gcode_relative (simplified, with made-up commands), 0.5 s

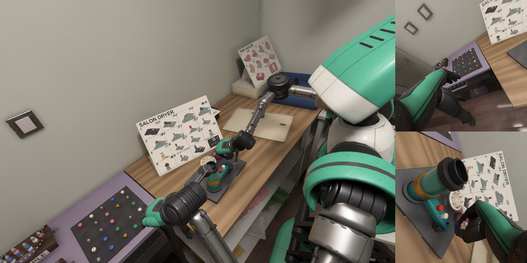R 499 -22 103, 5 -42 -91, 99 13 0, 2, tips 15 35 124, 16 60 125, 7 45 63, -10 43 56, -22 42 51. L 445 430 277, 0 0 -100, -100 0 0, 96, tips 15 12 123, 21 -106 124, 4 -106 125, -13 -107 122, -28 -104 102. Base. Camera 164 602 799, 49 -64 -59, -84 -52 -15

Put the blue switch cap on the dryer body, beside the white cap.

T1 G91 G1 X0.6 Y6.6 Z-15.7 A0.0 B0.0 C0.0 S0.3
